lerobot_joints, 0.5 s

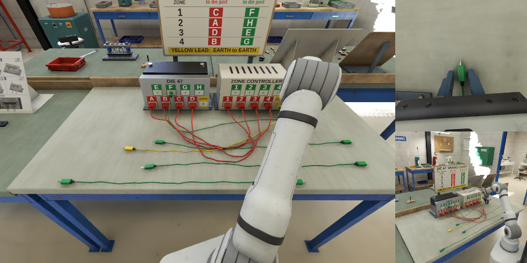R joints 45 40 78 -25 44 76, 514 -541 19, 3 -44 -90, -96 23 -14, 28. Torso joints 353. Base. Camera 3 125 550, 70 -22 -68, -30 -95 0
{"j1.pos": 44.7, "j2.pos": 40.3, "j3.pos": 78.2, "j4.pos": -24.8, "j5.pos": 44.2, "j6.pos": 75.7, "grip.pos": 25, "t1.pos": 352.6, "forward.pos": 0.0, "left.pos": 0.0, "turn_left.pos": 0.0}

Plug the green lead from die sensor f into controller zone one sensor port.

{"j1.pos": 44.7, "j2.pos": 40.2, "j3.pos": 78.0, "j4.pos": -24.7, "j5.pos": 44.6, "j6.pos": 75.5, "grip.pos": 0, "t1.pos": 352.7, "forward.pos": 0.1, "left.pos": 0.0, "turn_left.pos": 0.0}
